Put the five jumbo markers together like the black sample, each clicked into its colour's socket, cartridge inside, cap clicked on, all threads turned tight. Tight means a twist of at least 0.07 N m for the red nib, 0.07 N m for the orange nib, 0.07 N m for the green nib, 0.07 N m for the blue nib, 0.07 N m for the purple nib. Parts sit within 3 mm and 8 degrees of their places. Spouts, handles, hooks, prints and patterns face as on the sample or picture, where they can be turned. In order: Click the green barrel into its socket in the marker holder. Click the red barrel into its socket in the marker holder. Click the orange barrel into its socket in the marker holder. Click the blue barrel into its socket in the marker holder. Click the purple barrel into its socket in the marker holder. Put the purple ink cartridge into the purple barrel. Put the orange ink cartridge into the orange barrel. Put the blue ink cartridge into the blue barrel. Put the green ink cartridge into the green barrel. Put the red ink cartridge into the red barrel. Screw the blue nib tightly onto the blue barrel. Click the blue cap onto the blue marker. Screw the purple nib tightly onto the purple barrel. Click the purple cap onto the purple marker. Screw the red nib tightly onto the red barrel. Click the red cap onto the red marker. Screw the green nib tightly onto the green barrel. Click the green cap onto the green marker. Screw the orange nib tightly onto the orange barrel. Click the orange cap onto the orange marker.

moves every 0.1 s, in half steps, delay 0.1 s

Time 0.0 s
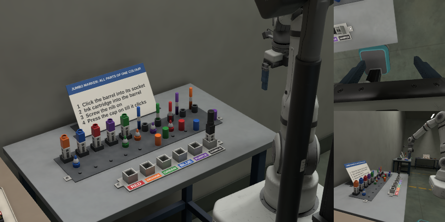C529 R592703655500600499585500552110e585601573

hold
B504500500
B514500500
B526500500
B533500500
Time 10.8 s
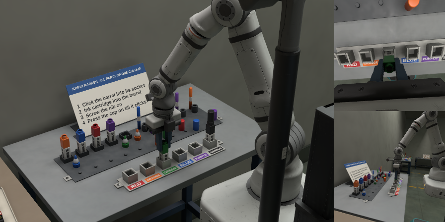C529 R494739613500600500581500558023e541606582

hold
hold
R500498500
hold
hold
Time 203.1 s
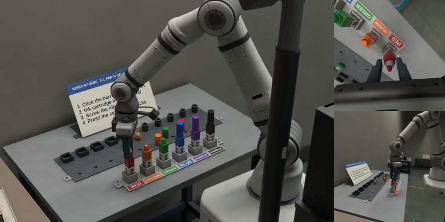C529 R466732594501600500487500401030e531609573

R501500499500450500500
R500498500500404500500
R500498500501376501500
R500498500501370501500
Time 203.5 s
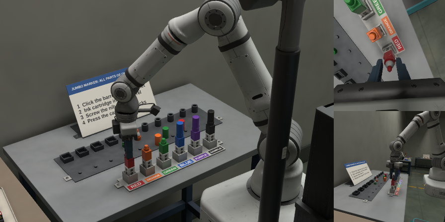C529 R466732594500600500540500408030e531608573

R500500500500370500500
R500500500501370499500
R500500500501370499500
R500498500500370500500
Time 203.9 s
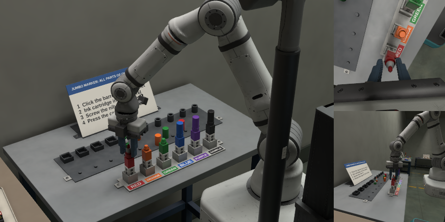C529 R466732594501600501597500474030e531608573

R500498500500370500500
R500500500500370500500
R501500499500370500500
R500500500500370500500
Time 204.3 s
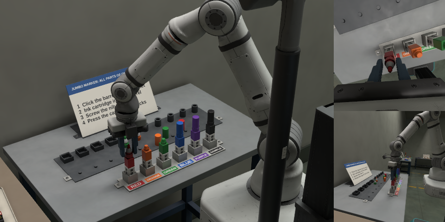C529 R466732594500600500587500550030e531608573

R501500501501370499500
R500500500501370499500
R500500500500370500500
R500500500500370500500
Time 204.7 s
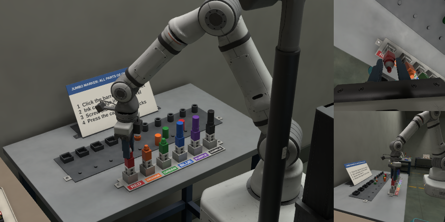C529 R466732594501600500515500599030e531608573

R500500500500370500500
R500500500500370500500
R500500500500370500500
R500500500500368500500
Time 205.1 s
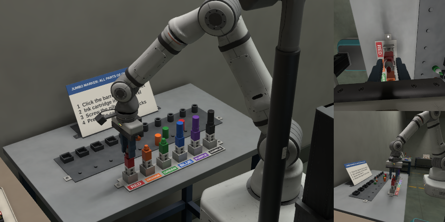C529 R466732594501600500424501565030e531608573

R500498500501368501500
R500498500501378501486
R500500500500420500500
R500500500500466500500
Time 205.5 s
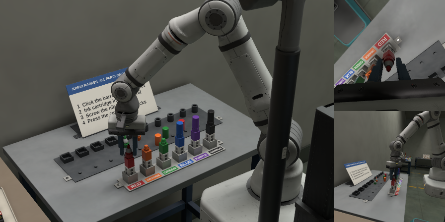C529 R466731594500600500400500493029e531608573

R500500500
hold
hold
R500500500500508500500
R500500500500550500504
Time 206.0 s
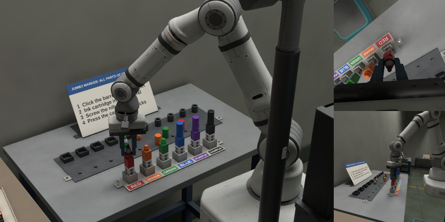C529 R466732594500600500401500490023e531608573

R500500500500596500500
R500502500500624500500
R500502500500630500500
R500502500500630500500
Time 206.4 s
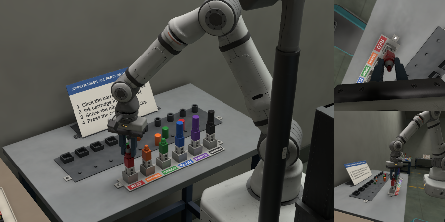C529 R467732594500600500415500552023e531608573

R500502500500630500500
R500502500499630501500
R500502500499630501500
R500502500499630501500
